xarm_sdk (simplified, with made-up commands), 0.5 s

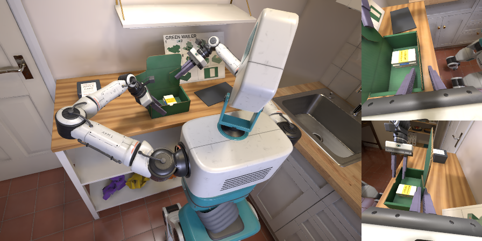R 614 4 156, -5 76 -65, 100 7 0, 7. L 470 124 58, 4 -62 -78, -100 -7 0, 44. Base. Camera -276 339 767, 65 -29 -71, -32 -94 9
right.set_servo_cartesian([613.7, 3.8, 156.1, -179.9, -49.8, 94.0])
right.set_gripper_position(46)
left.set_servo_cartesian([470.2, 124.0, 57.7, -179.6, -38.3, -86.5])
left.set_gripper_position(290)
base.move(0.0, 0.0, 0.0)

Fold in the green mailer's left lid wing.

right.set_servo_cartesian([614.2, 3.8, 156.1, -180.0, -49.7, 94.0])
right.set_gripper_position(29)
left.set_servo_cartesian([470.2, 137.1, 76.8, -179.8, -38.8, -86.4])
left.set_gripper_position(399)
base.move(0.1, 0.0, 0.0)
